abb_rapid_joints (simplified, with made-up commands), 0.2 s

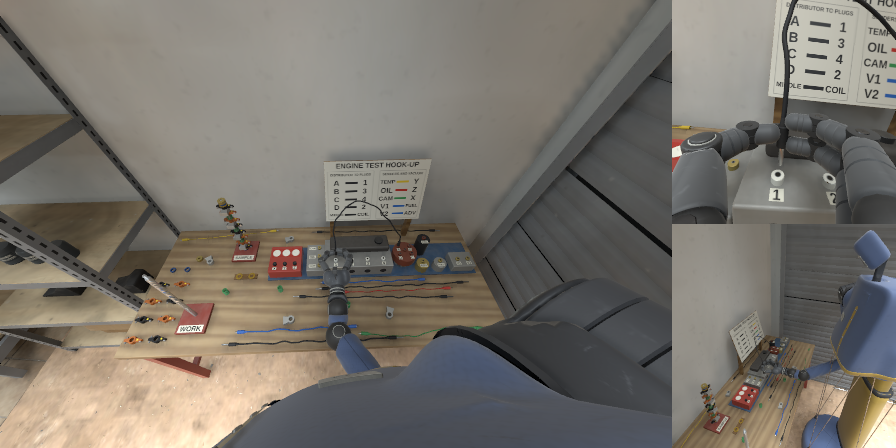R joints -18 1 -18 104 35 6 87, 667 -215 156, 95 -30 1, -30 -95 4, 5, tips 0 -16 157, 15 10 159, -15 13 159. Torso joints 902. Base. Camera 126 -29 987, 62 -21 -75, -33 -94 0
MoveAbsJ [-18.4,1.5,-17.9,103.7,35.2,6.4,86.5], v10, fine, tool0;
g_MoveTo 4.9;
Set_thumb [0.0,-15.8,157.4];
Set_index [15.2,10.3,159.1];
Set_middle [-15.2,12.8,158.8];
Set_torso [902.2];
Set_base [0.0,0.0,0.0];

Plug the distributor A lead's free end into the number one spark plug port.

g_MoveTo 0.0;
Set_thumb [0.0,-2.8,149.3];
Set_index [15.2,-0.5,153.0];
Set_middle [-15.2,1.1,152.9];
